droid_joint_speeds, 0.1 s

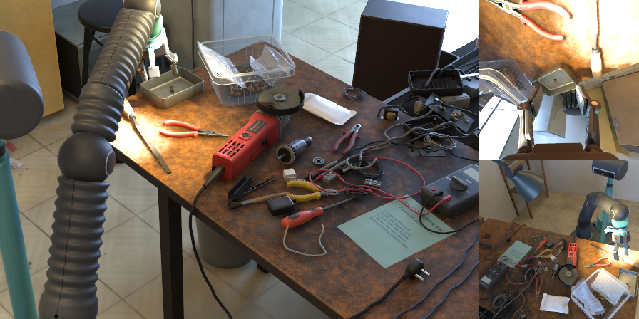R joints -79 24 49 0 83 158, 183 644 125, 8 40 -91, -97 -16 -15, 60. Torso joints 151. Camera 411 -1012 1095, -1 80 -59, 100 4 2

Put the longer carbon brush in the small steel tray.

done
